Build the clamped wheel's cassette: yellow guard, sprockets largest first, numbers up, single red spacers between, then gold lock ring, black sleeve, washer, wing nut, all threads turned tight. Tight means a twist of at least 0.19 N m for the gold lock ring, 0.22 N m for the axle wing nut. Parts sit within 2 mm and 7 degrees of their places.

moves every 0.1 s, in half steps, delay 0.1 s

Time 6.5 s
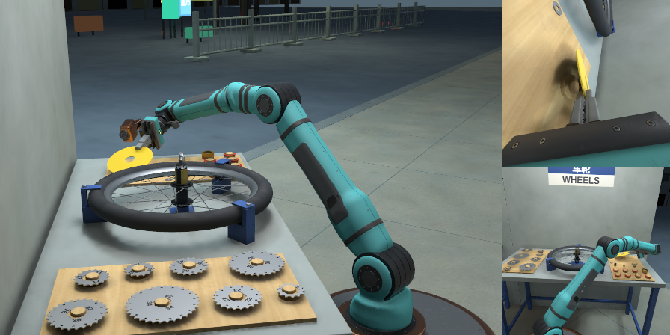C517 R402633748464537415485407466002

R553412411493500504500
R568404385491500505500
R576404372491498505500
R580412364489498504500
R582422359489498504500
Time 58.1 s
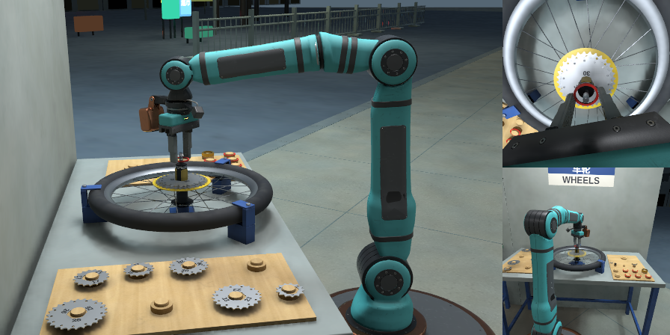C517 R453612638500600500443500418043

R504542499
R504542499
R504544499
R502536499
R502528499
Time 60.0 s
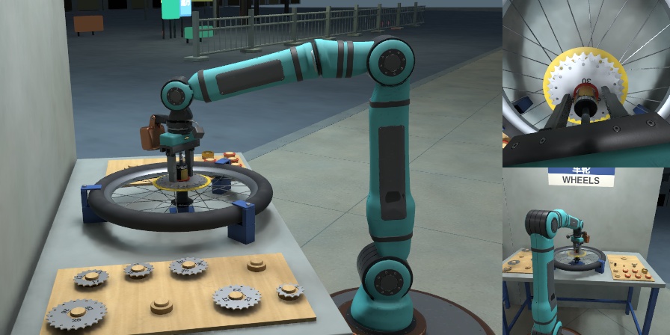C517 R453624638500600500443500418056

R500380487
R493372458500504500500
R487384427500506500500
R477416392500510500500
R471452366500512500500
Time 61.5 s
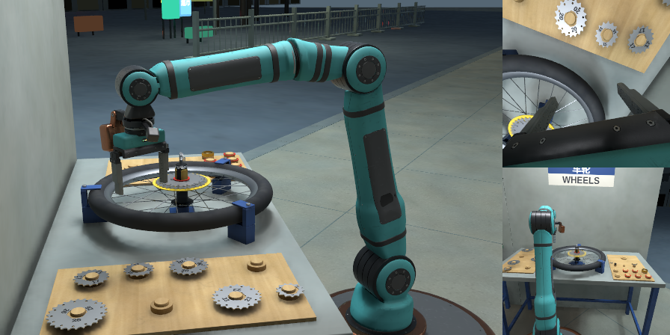C517 R437611572500600501427501432110

R462554332498516501500
R464554331498516501500
R464554331498516501500
R462554333498516501500
R462554333498514501500
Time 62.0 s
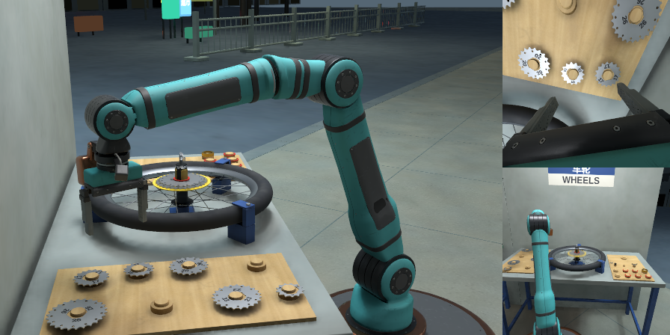C517 R429622538500600501420500440110

R463554335498514501500
R466560345498514501500
R469564359500512500500
R475560390500510500500
R481548424498508501500
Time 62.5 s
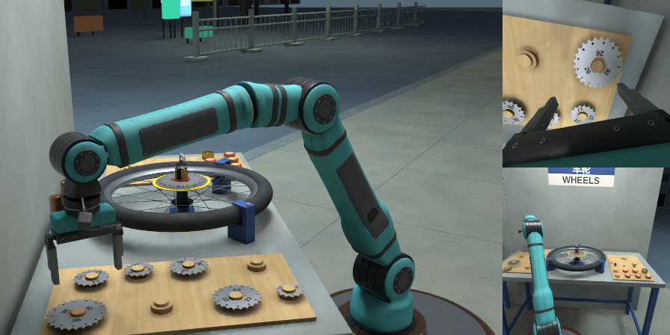C517 R422634506500600501414500448110

R491528459
R497512484498502501500
hold
hold
hold
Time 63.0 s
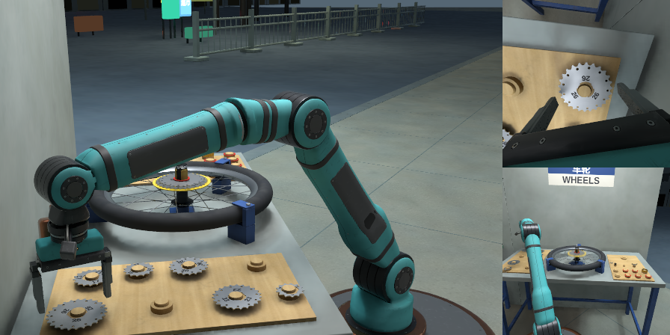C517 R419640496500600500413500451110

hold
hold
R501496504
R500496506
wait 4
R503504503
R503512503
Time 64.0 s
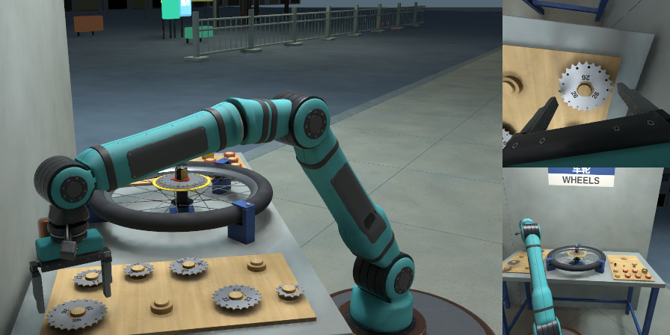C517 R419640497500600500413500451110

R505522503500498500500
R503528503
R503526503
R501520504
hold
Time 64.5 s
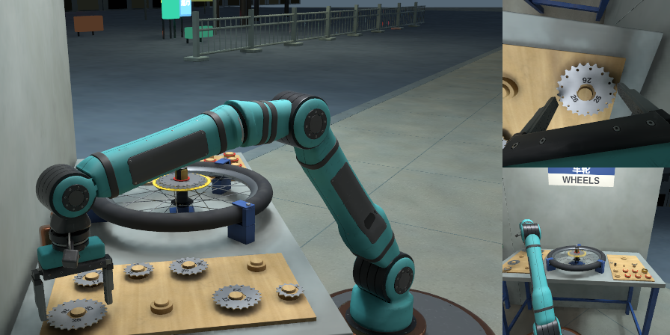C517 R419645497500600500413500450110

hold
hold
R503498501500500500487
hold
hold
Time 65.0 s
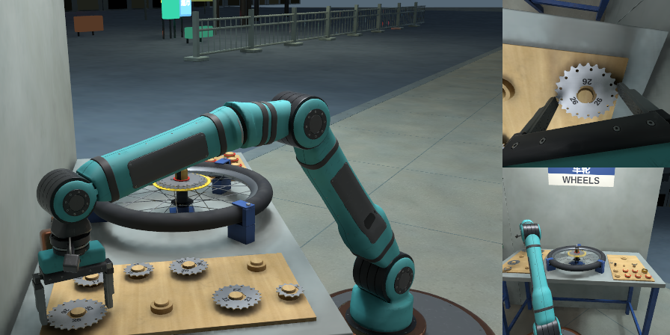C517 R419646497500600500413500450106

hold
R501496502
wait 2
R502480508
R505462522498498501500
R514442554498496501500
R522434592498492501500
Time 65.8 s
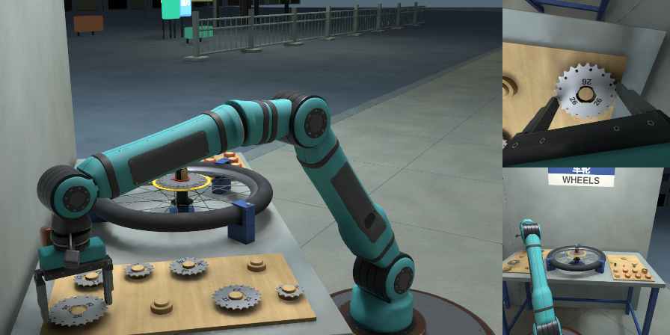C517 R420644498500600500413500450106

R531434627500490500500
R535438646500488500500
R536442656502486499500
R538446660502486499500
R538446662502486499500
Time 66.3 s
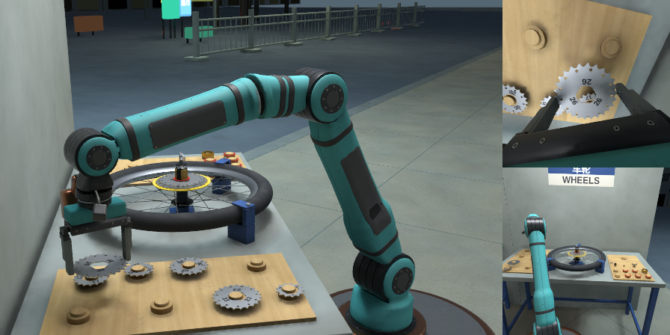C517 R426632524500600500417500444106

R540448662500486500500
R540446662500486500500
R538446662500486500500
R538446662502486499500
R538446662502486499500
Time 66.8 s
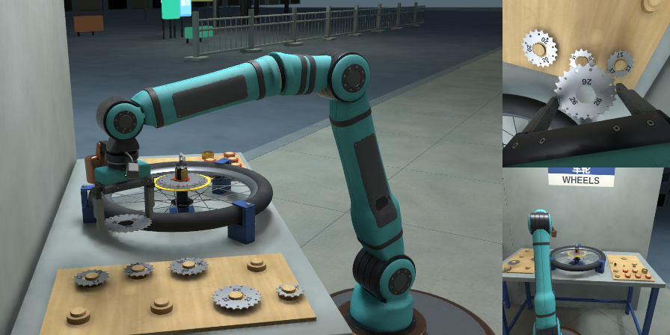C517 R433622555500600499423500436106

R538448662502486499500
R538446660500486500500
R538448660500486500500
R540446660501486502500
R538446662503486501500
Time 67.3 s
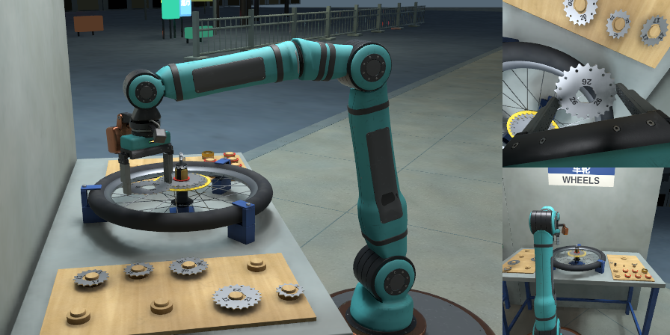C517 R440612587500600499430500429106

R538446662503486501500
R538452662502486499500
R538460660502486499500
R538474656502488499500
R535488646502488499500
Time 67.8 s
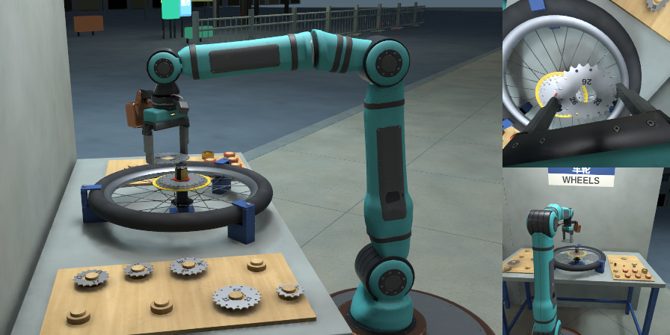C517 R448603619500600499437499422106

R528500617502490499500
R520506586
R512506549
hold
R504500507500498500500
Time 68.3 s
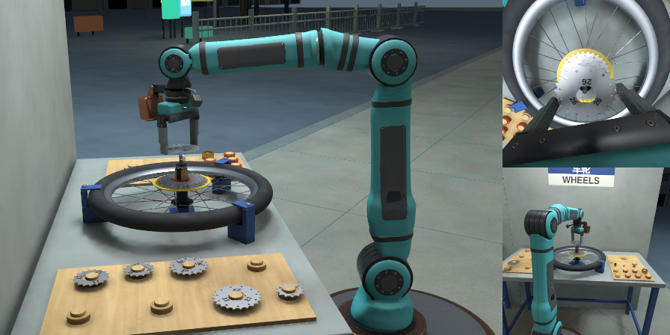C517 R452604638500600500441500419106

hold
hold
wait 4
R503496497
hold
hold
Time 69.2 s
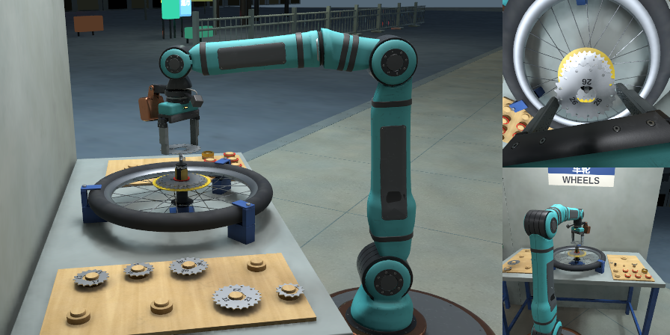C517 R453604639500600500442500419106

hold
R502498499
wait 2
R502508499
R502520499
R501538497
R501550497
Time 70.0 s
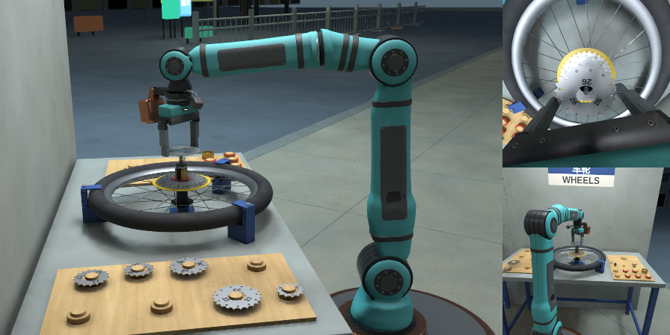C517 R453606639500600500442500419106

R504552499
R504548499
R504542499
R502540499
R502542499
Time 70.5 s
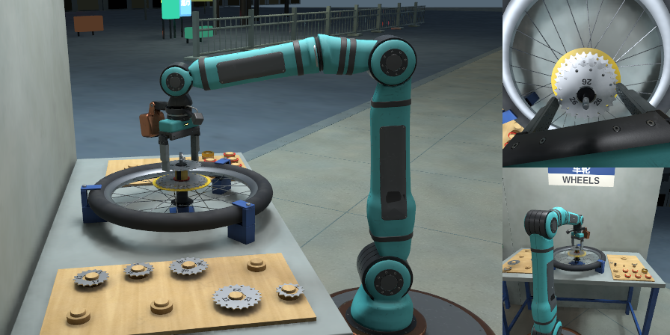C517 R453616638501600500442500419106

R502542499
R502534499
R502526499
hold
hold
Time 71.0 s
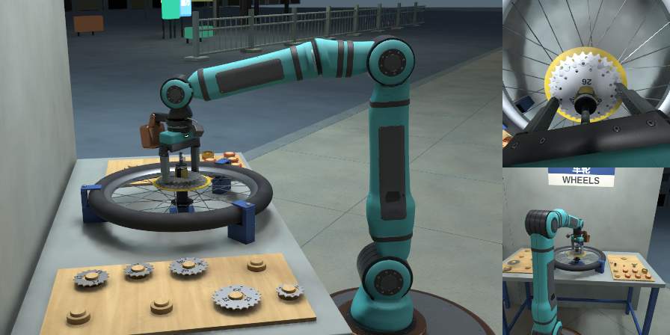C517 R453624638501600500442500419106

hold
hold
R502498499501500502510
hold
hold
hold
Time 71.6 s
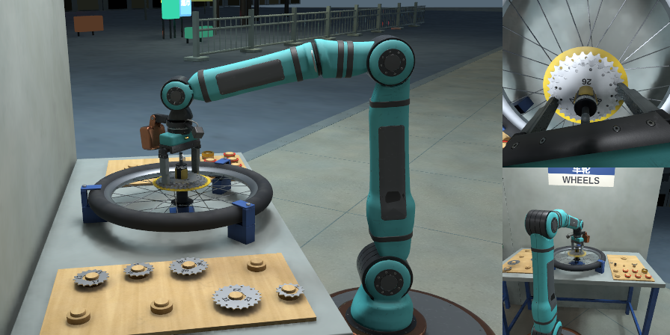C517 R453624638500600500442500419110

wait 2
R504474505
R505450515
R509420541
R512406570
R516420602
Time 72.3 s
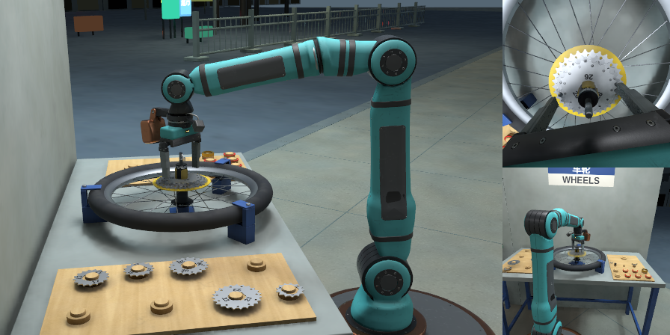C517 R453619641500600500442500419110

R520448626
R523488646
R524518658500500500460
R526536668502500499460
R526544670502500499460
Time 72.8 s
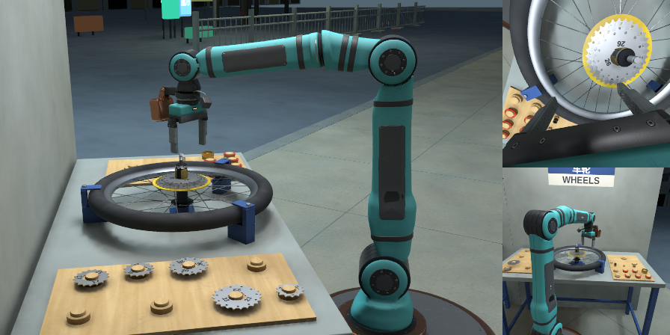C517 R456610665500600499442499419101

R527546672502500499479
R527548672
R527550672502498499500
R526556670
R527562666
